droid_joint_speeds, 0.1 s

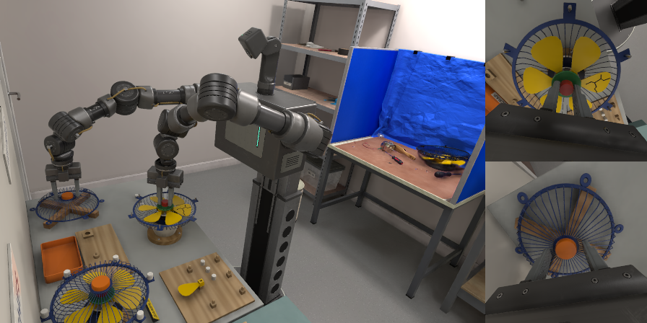R joints 94 19 -129 43 -65 29 47, 676 -351 73, 0 0 -100, -95 30 0, 60. L joints 115 -9 -122 101 -51 18 -119, 447 -25 144, 0 0 -100, -67 74 0, 25. Torso joints 779. Base. Camera 927 823 768, -63 -65 -42, -75 66 11

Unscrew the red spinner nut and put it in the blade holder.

[0.00, 0.00, 0.00, 0.01, 0.00, 0.00, 0.00, 0.46, -0.14, 0.11, 0.21, 0.02, -0.21, -0.13, 2.12, 1.00, -0.001, 0.000, 0.000, 0.00]
